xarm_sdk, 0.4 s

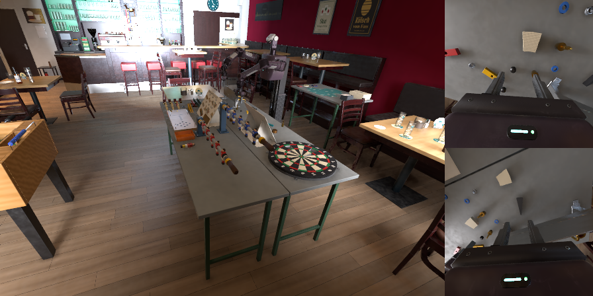R 598 -154 246, 1 0 -100, -27 -96 0, 38. L 514 129 122, 0 0 -100, 34 -94 0, 61. Base. Camera 1563 2271 852, -32 -81 -50, -93 36 2
right.set_servo_cartesian([598.3, -154.3, 245.7, -179.9, -0.3, -15.5])
right.set_gripper_position(291)
left.set_servo_cartesian([514.2, 128.7, 122.4, 179.9, 0.1, 19.9])
left.set_gripper_position(473)
base.move(0.0, 0.0, 0.0)

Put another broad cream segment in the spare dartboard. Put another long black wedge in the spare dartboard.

right.set_servo_cartesian([595.2, -159.8, 176.1, -179.9, -0.2, -15.5])
left.set_servo_cartesian([566.7, 125.0, 121.6, 180.0, 0.1, 19.9])
base.move(0.0, -0.1, 0.0)
